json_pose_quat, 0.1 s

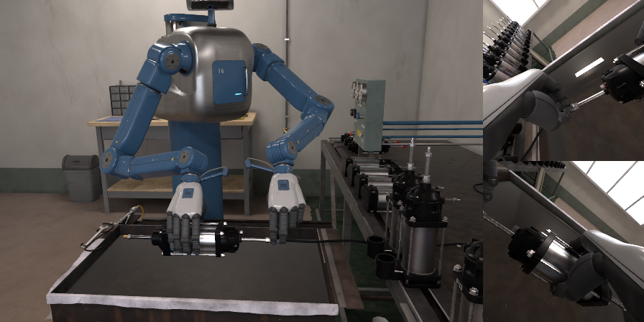R 553 -450 199, 3 1 -100, 71 -70 1, 62, tips 24 22 177, 31 105 178, 6 106 178, -17 108 173, -39 122 155. L 739 -266 230, -3 2 -100, -76 65 3, 10, tips 20 -51 176, 34 -82 178, 9 -81 178, -14 -61 79, -31 -59 72. Camera 1546 -1061 749, -75 61 -24, 63 77 -2
{"right": {"position": [0.553, -0.450, 0.199], "rotation": [0.001, 0.922, 0.387, 0.013], "gripper": 0.062, "thumb": [0.024, 0.022, 0.177], "index": [0.031, 0.105, 0.178], "middle": [0.006, 0.106, 0.178], "ring": [-0.017, 0.108, 0.173], "little": [-0.039, 0.122, 0.155]}, "left": {"position": [0.739, -0.266, 0.230], "rotation": [0.007, 0.419, -0.908, -0.015], "gripper": 0.010, "thumb": [0.020, -0.051, 0.176], "index": [0.034, -0.082, 0.178], "middle": [0.009, -0.081, 0.178], "ring": [-0.014, -0.061, 0.079], "little": [-0.031, -0.059, 0.072]}}

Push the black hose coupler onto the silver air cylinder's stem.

{"right": {"position": [0.557, -0.464, 0.169], "rotation": [0.009, 0.924, 0.382, 0.020], "gripper": 0.047, "thumb": [0.024, 0.052, 0.171], "index": [0.029, 0.088, 0.175], "middle": [0.006, 0.096, 0.176], "ring": [-0.018, 0.103, 0.172]}, "left": {"position": [0.743, -0.273, 0.188], "rotation": [-0.001, 0.423, -0.906, -0.006], "gripper": 0.000, "thumb": [0.020, -0.076, 0.166], "index": [0.031, -0.069, 0.173], "middle": [0.008, -0.068, 0.171], "ring": [-0.015, -0.061, 0.080], "little": [-0.030, -0.059, 0.073]}}
